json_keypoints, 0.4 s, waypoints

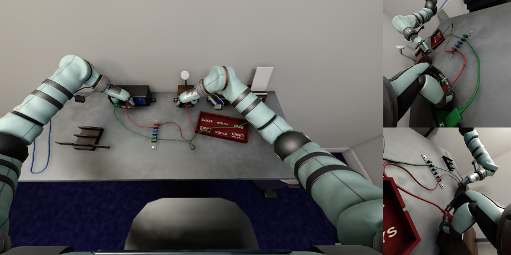R 536 28 29, 18 16 -97, -10 99 14, 1, tips 12 28 89, 16 46 92, 6 38 53. L 533 262 28, 0 0 -100, 4 100 0, 0, tips 17 -32 90, 16 -44 92, 5 -39 51. Base. Head 0 50. Camera 155 1 514, 51 0 -86, 0 -100 0
{"right": {"points": [514.6, 8.5, 145.6, 537.2, 17.4, 27.6, 535.2, 37.8, 30.5], "thumb": [12.3, 28.4, 89.3], "index": [15.7, 45.8, 91.7], "middle": [5.8, 37.7, 53.1]}, "left": {"points": [533.0, 262.2, 148.0, 533.5, 271.9, 28.0, 532.8, 251.9, 28.1], "thumb": [16.6, -32.1, 90.2], "index": [16.0, -43.6, 91.6], "middle": [5.3, -38.5, 51.3]}, "base": [0.0, 0.0, 0.000], "head": [-0.002, 0.871]}

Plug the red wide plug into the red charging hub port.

{"right": {"points": [514.9, 8.6, 145.6, 537.4, 17.9, 27.7, 535.4, 37.6, 30.6], "thumb": [16.7, 49.5, 77.2], "index": [21.5, 24.1, 71.3]}, "left": {"points": [533.5, 262.2, 147.3, 534.0, 271.8, 27.3, 533.2, 251.8, 27.3], "thumb": [17.6, -50.2, 78.2], "index": [20.0, -26.6, 78.7], "middle": [5.3, -38.5, 52.4]}, "base": [0.2, 0.0, 0.000]}
